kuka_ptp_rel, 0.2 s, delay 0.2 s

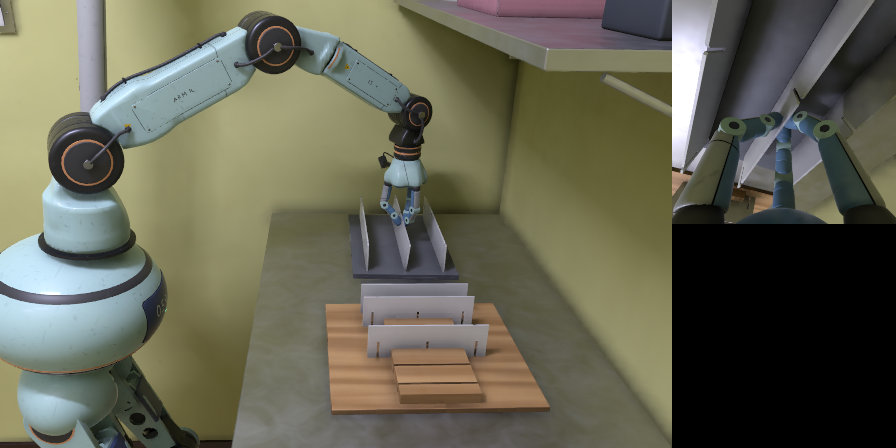R joints -22 51 65 -3 58 25, 587 239 65, 1 0 -100, 100 -3 1, 0, tips 0 -10 145, 5 2 145, -4 2 145. Torso joints 303. Base. Camera 369 -1043 596, 5 92 -39, 100 -4 2

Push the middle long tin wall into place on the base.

PTP_REL {A1 -0.05, A2 -0.13, A3 0.25, A4 -0.01, A5 -0.13, A6 0.06}
GRIP(39.9)
